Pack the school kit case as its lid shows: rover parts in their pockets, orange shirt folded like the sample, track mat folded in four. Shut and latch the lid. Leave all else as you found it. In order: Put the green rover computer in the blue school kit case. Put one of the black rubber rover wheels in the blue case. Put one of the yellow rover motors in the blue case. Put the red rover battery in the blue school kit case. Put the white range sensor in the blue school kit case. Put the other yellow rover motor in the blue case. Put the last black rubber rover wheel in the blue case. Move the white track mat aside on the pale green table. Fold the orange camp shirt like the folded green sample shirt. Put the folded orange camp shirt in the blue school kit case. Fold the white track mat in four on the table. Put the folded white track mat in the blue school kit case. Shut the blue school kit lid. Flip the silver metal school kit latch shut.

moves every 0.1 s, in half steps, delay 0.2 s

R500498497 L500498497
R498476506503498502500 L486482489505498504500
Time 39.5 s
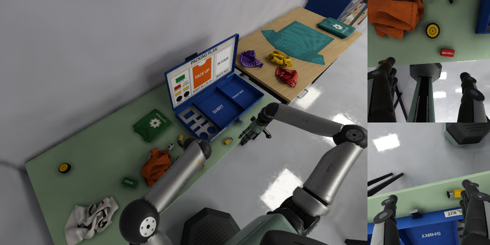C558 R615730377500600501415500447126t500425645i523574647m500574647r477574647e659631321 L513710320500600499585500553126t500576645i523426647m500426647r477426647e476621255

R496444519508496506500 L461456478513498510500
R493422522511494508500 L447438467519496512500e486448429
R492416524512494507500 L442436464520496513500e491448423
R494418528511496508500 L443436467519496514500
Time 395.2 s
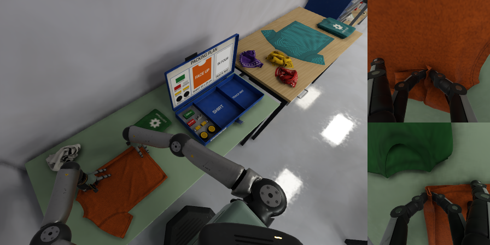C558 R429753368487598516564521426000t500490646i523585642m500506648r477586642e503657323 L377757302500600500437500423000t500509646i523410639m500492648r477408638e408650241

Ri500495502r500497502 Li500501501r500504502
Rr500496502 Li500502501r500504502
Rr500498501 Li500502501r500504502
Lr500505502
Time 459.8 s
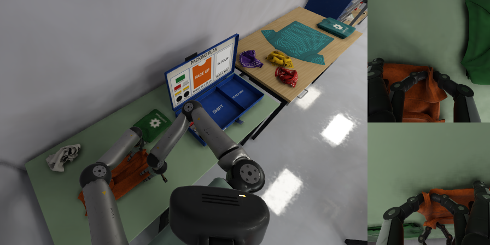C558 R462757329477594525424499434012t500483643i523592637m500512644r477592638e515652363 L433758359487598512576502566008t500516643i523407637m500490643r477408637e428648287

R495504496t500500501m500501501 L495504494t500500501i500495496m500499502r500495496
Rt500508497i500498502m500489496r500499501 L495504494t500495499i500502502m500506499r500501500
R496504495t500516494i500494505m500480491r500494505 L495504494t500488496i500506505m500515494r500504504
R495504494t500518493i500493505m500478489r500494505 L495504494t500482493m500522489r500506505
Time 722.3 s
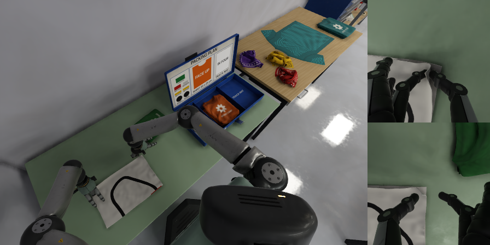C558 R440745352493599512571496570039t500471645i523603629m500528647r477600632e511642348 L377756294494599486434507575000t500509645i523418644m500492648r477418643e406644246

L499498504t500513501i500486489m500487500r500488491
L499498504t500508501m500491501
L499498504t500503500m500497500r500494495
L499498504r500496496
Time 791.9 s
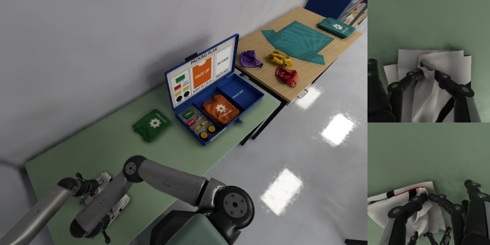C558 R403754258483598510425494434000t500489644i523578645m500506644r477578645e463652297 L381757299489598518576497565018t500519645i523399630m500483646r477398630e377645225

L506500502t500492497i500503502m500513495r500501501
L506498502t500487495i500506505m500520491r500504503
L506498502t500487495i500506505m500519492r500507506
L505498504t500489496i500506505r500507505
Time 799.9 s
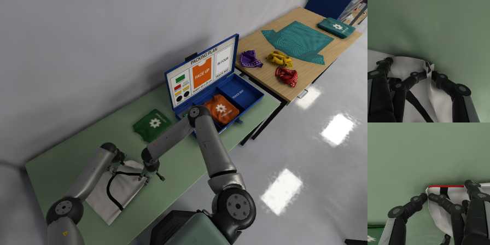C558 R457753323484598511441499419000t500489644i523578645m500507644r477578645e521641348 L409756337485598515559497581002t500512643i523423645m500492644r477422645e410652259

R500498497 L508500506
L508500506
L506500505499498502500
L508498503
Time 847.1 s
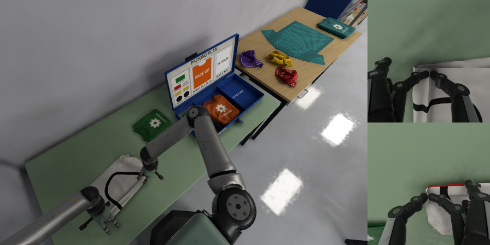C558 R455753325484598511441499419000t500489644i523578645m500507644r477578645e520641347 L402755261485597482426501567000t500511644i523420644m500494644r477414642e378641227

R493498502 L509500492
R493498502 L509500492
R496500502 L509498492
R498500503 L506498492
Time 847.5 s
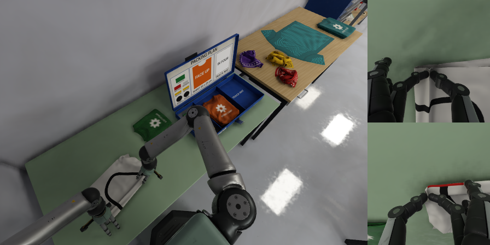C558 R454753326484598511441499419000t500489644i523578645m500507644r477578645e519641347 L404755260485597482426501567000t500511644i523420644m500493645r477414642e378641227

L504498495
hold
hold
R501502498 L502502497
R500504500 L504504495
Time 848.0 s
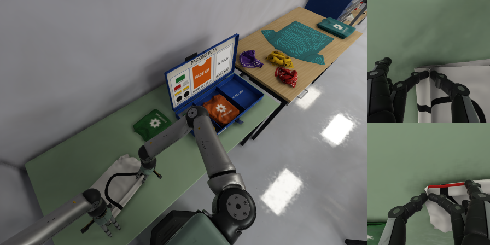C558 R453753326484598511441499419000t500489644i523578645m500507644r477578645e519641347 L404755259485597482426501567000t500511644i523420644m500493645r477414642e377641227

R498506499 L505506496
R500506497 L505506496
R500504500 L504506495
R500504500r500501499 L504504495i500499500
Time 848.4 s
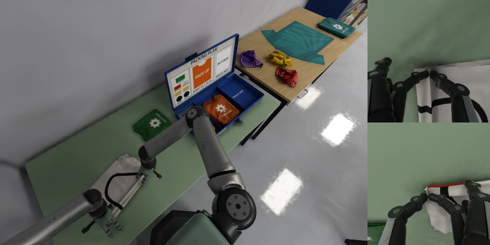C558 R453755326484598511441499419000t500489644i523578645m500507644r477578645e519642347 L405756258485597482426501567000t500511644i523420644m500493645r477414642e378642227

R502502501t500505498i500506497m500495498r500507496 L505502496t500497499i500494497m500502500
Rt500500499i500514492m500501501r500514492 L505500496t500501500i500486492m500497501r500490493
R502498501t500494500i500523485m500509502r500514492 L505498496t500506501i500486492m500491502r500483487
Rt500497501i500519487m500506502r500513491 L506498495t500503501i500487491m500495502
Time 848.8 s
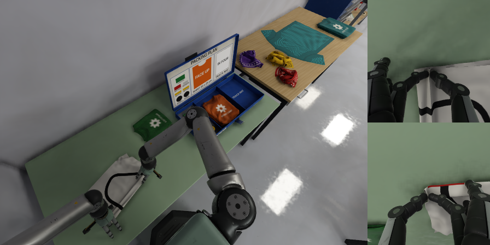C558 R453756327484598511441499419001t500489644i523583642m500507645r477585642e519643347 L406757258485597482426501567001t500511644i523414641m500493645r477413641e378643227

R503498500t500494501m500508501r500512490 L506498495t500505500i500492493m500494501r500491492
R503498502t500497501m500503501r500509492 L505498496t500502500i500493494m500498500
Rt500495500m500505500r500506496 L505498496t500505500i500493494m500495500r500496497
Rt500498500m500502500r500502499 L505500496t500501500m500498500r500498498
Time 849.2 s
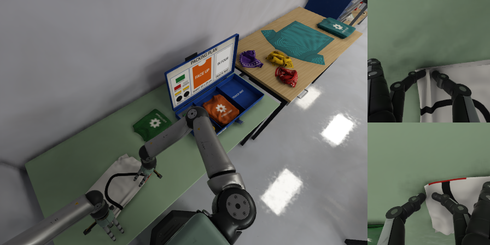C558 R453756327484598511441499419014t500484645i523602630m500515646r477600631e519643347 L407757257485597482426501567012t500516645i523403634m500486647r477401633e378643227

R503498500t500496500m500504500r500501500 L506500495t500504500i500498498m500496500r500496496
Rt500498500m500501500 L506498495t500502500m500498500r500498498
R503498500t500495500m500504500 L506498495t500505500m500494500
R502498501t500498500m500501500 Lt500502500m500497500
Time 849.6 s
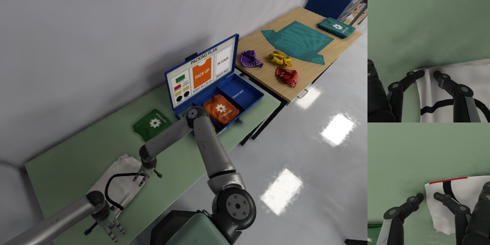C558 R453756328484598511441499419021t500480645i523602629m500518647r477603629e520643347 L408757256485597482426501567018t500519645i523398630m500483646r477398629e378643227

R503500502t500496500m500504500 L505500496t500504500m500495500
R503498502t500493500m500507500 L506498495t500506500m500493500
R503488500t500493500m500508500 L504488495t500508500m500492500
R501478498 L501480498
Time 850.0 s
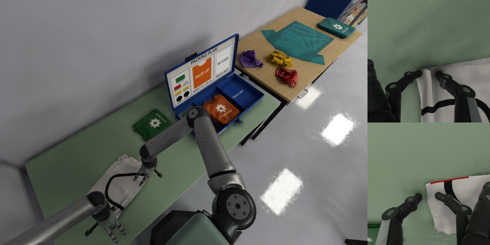C558 R454756328484598511441499419029t500476645i523602629m500522647r477602630e520643347 L409757256485597482426501567028t500523645i523398629m500478646r477397629e378644227

R501476498 L501476498
R501478498m500501500 L501476498
R501476498 L501476498e499478504
R501478498 L501478498e504472505
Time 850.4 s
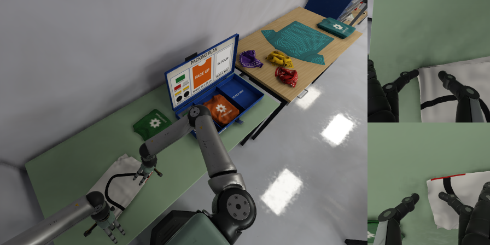C558 R454751328484598511441499419039t500471645i523602629m500528647r477602630e521640348 L409753256485597482426501567039t500529645i523398629m500472646r477397629e377641227

R501486498 L501486498e502482504
hold
hold
hold
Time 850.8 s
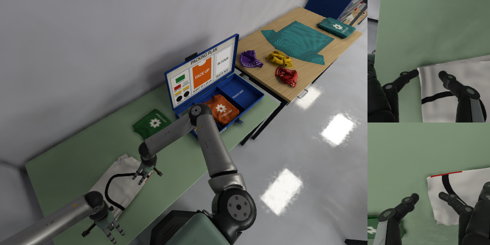C558 R454748328484598511441499419039t500471645i523602629m500528647r477602630e522638348 L409750256485597482426501567040t500529645i523398629m500472646r477397629e378637227

R496496492t500498500m500501500 L494494515502510501500t500502500m500498500
R494494485500498500500t500495500m500505500 L487492530502522501500t500505500m500495500
R492492484t500495500 L486490535500526500500t500505500
R492492484 L485490536501526498500
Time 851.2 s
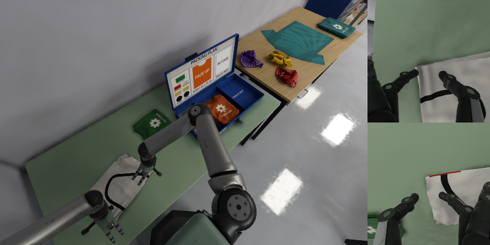C558 R453748327484598511441499419042t500469645i523602629m500529647r477602630e521638348 L407749259483597484431500573043t500531645i523398629m500470646r477397629e378636228

R492494484500498500500e484496495 L483490535501524498500
R492494484e481494496 L483490535500524500500
R492494484t500499500 L486490535501526498500
R494494485500498500500 L486492535501526498500
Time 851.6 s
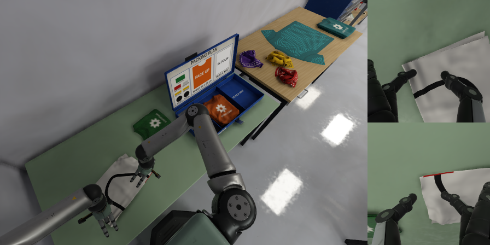C558 R451747324484598511442499418049t500466645i523602629m500533647r477602630e518637347 L404747268481597487446501584049t500534645i523398629m500467646r477397629e380634231

R494494485 L485492534503524500500
R492492484 L483490535503524500500
R492494484499498502500 L483490535500526500500
R494494485 L486490535500526500500
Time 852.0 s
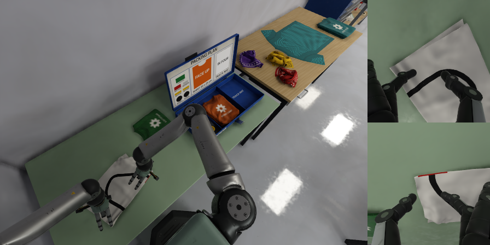C558 R449746321484598510443499418049t500466645i523602629m500533647r477602630e516637346 L401746275480598492462500592049t500534645i523398629m500467646r477397629e381632232

R494494485 L485490536503524500500
R492494484500498500500t500498500m500502500 L486492535503524500500t500502500m500498500e507488508
R487498475t500496500m500504500 L487498533501526498500t500504500m500496500e512494517
R483502467500498497500t500496500m500504500 L489504534501526498500t500504500
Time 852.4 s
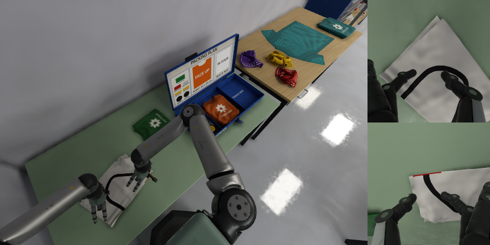C558 R447745318483598510444498417050t500465645i523602629m500533647r477602630e513637345 L397744284479598497483500598050t500535645i523398629m500467646r477397629e383629234

R482504464 L491506536501524498500
R481504466 L493508535500524500500e508520513
R481504466502498501500 L493506535500526500500e502528507
R481504463 L492506534501526498500e506516509
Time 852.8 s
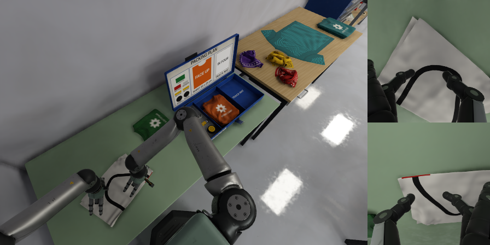C558 R443746310484598509445499417057t500462645i523602629m500536647r477602630e505638342 L394746293480598501502500600056t500538645i523398629m500464646r477397629e385631237

R481504463501498498500 L492506534501526498500e512506517
R481504463 L492506537501526498500e512508517
R481504466 L492506534501526498500
R483504467500498500500 L492506534501524498500e509518512
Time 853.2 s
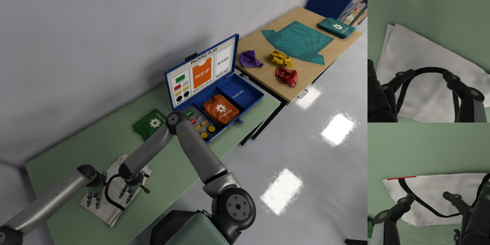C558 R438747303485598510446500416057t500462645i523602629m500537647r477602630e497640338 L392747301482598505523499597057t500538645i523398629m500464646r477397629e386633240

R481504466e467504477 L492506537500524500500e509528514
R482504464501498498500 L492506537500526500500
R482504464 L493506535501526498500
R483504467 L494508531501524498500
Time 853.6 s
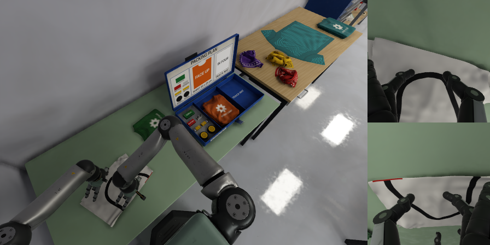C558 R434748296485598510447500415057t500462645i523602629m500537647r477602630e492641334 L391749309484598507539499592057t500538645i523398629m500464646r477397629e388636242

R490500480500498500500 L497502520
L499498504500504500500
R501498498 L501498498
hold
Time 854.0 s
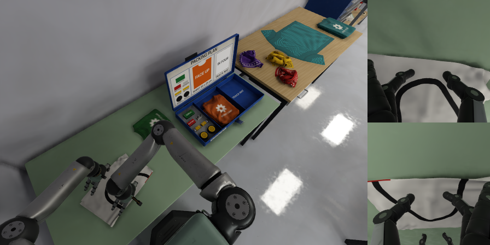C558 R431749291486598510448501415057t500462645i523602629m500537647r477602630e486643330 L389750314486599510551499586057t500538645i523398629m500464646r477397629e390638245

R501500498
R503504500 L503504500
R502508501 L503508500
R502510501 L503510500
R503510500 L504510501
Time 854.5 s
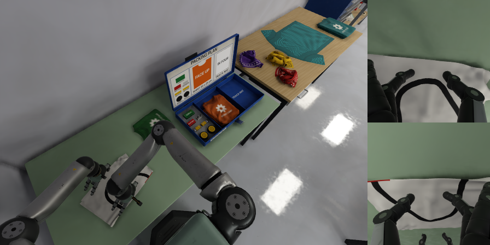C558 R431750291485598510448501415057t500462645i523602629m500537647r477602630e486643330 L389751314486599510551499586057t500538645i523398629m500464646r477397629e391638245

R503510500 L506510499502500501500
R501510498 L506510499
R501510498500502500500 L504510498
R501510498 L504510498
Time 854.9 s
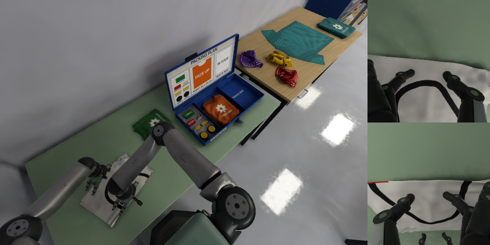C558 R431752291486598510448501415057t500462645i523602629m500537647r477602630e486645329 L390754315486598510551498586057t500538645i523398629m500464646r477397629e391640246

R503510500 L503510500
R503510500 L503508500
L503504500
R501500498
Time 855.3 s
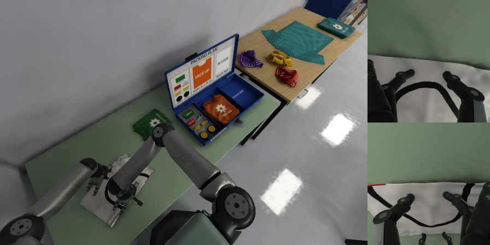C558 R431754291486598510447501415057t500462645i523602629m500537647r477602630e486646329 L390756315486598510551498586057t500538645i523398629m500464646r477397629e392642246

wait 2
R501500498 L501500498
R501502498 L501502498
R500502500 L501504498
R500502500 L501504498
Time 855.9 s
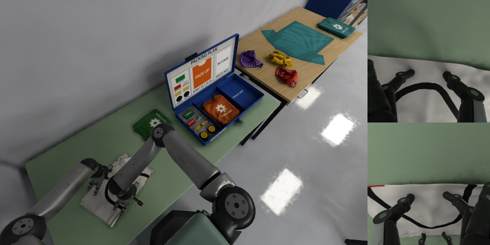C558 R431756291486598510447501415057t500462645i523602629m500537647r477602630e486647329 L390757315486598510551498586057t500538645i523398629m500464646r477397629e392643246

R501504498 L501504498
R503504500 L501504498
R502504501 L501504498m500499501
R500504500
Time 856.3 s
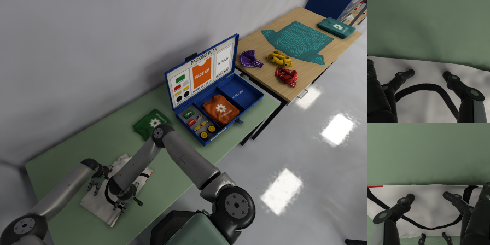C558 R431756291486598510447501415057t500462645i523602629m500537647r477602630e485648329 L390758315485598510551499586057t500538645i523398629m500464646r477397629e392643247

hold
R502504501500500500500 L500506500t500501500
Lm500499501
hold
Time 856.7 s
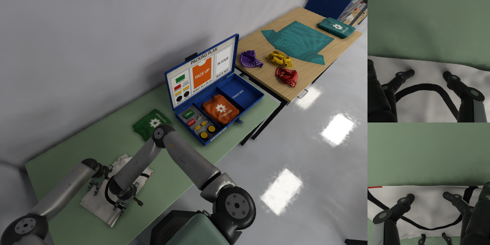C558 R431757291485598509447500415057t500462645i523602629m500537646r477602630e486648329 L390758315485598510551499586057t500538645i523398629m500463646r477397629e393643247

L500504497
Rt500499500m500501501
Lt500501500
Lm500498502
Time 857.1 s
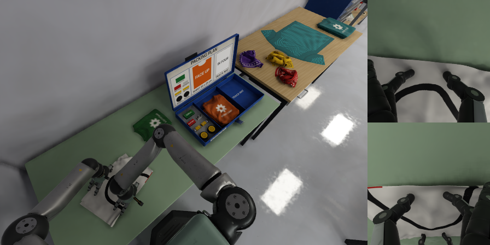C558 R431757291485598509447500415057t500462645i523602629m500537646r477602630e486648329 L390758315485598510551499586057t500539645i523398629m500464646r477397629e393643247

hold
Rt500503500m500497500 Lt500497500m500503501
Rt500505500m500495500 Lt500495500m500505500
Lm500505500
Rt500505500 Lt500495500m500505500
Rt500505500m500495500 L503504500t500495500m500505500
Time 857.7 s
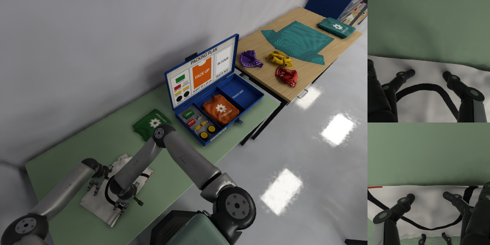C558 R431757291485598509447500415055t500463645i523602629m500536646r477602630e486648329 L390758315485598510551499586053t500536645i523398629m500465647r477397629e393643247

Rt500505500 Lt500495500m500505500
Rt500505500m500492500 Lt500495500
R501502498t500505500m500491501 Lt500495500m500505500
Rt500505500m500489501 Lt500495500m500507500
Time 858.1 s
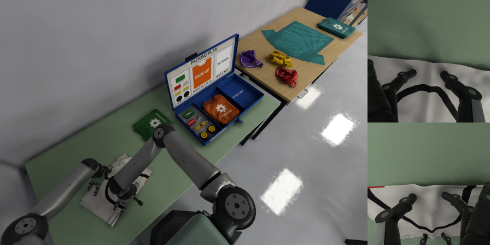C558 R431757291485598510447500415049t500467645i523602629m500533646r477602630e486648329 L390758315485598510551499586046t500532645i523398629m500468646r477397629e393643247

R501504498t500505500m500495500 L501504498t500495500m500510501
Rt500505500m500494500 Lt500495500m500511501
Rt500505500m500495500 Lt500495500m500504500
Rt500508500m500495500 Lt500495500m500505500
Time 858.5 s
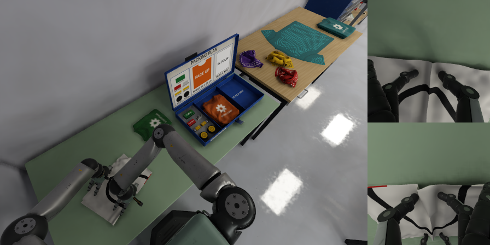C558 R430757291485598509447500415037t500471645i523602629m500525647r477602630e486648329 L390758315485598510551499586037t500528645i523398629m500473646r477397629e392643247

Rt500505500m500495500 Lt500495500m500505500
R503504500t500507500m500495500 Lt500495500
Rm500495500 Lt500495500m500504500
Rt500508500m500495500 Lt500495500m500504500
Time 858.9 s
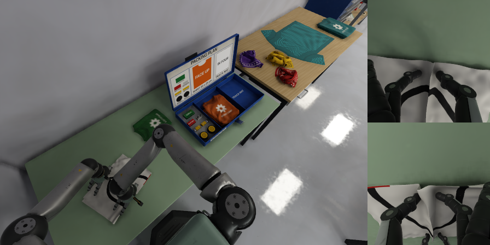C558 R431757291485598510447501415026t500476645i523602629m500520647r477602630e486648329 L390758315485598510551499586024t500522645i523398629m500480646r477397629e392643247

Rt500506500m500495500 L501506498t500495500m500504500
Rt500506500m500495500 Lt500495500m500504500
R501504498t500507500m500495500 Lt500495500m500504501
Rm500494500 L501504496t500495500m500504500
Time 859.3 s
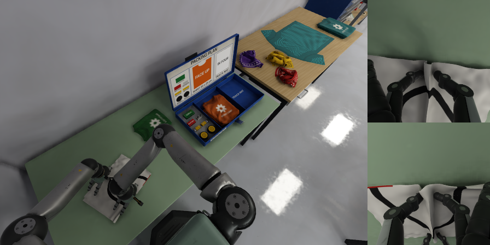C558 R431756292485598510447501415017t500481646i523602629m500516647r477602630e486648329 L390758315485598511551498586016t500518645i523398629m500484646r477397629e392643247

Rt500507499m500494499 Lt500495500m500505500
Rt500507499m500494499 L501506498t500494500m500506500
R502502497t500507499m500494499 Lt500495500
R501502496m500495500 Lt500495500m500501500
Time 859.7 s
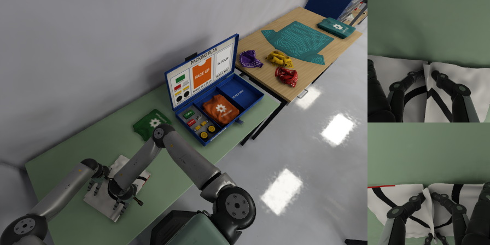C558 R431756292485598510447501415007t500486646i523602629m500511647r477602630e486648329 L390758315485598511551498586009t500513645i523398629m500486647r477397629e392643247

R500504497t500506500m500495500 Lt500494500
Rt500501500m500494500 L502504497t500496498m500506498
R501504498t500505498m500494497 Lt500491495i500504503m500516493r500504504
Rt500512495i500498502m500483492r500498502 L500506497t500485492i500506505m500525488r500506505
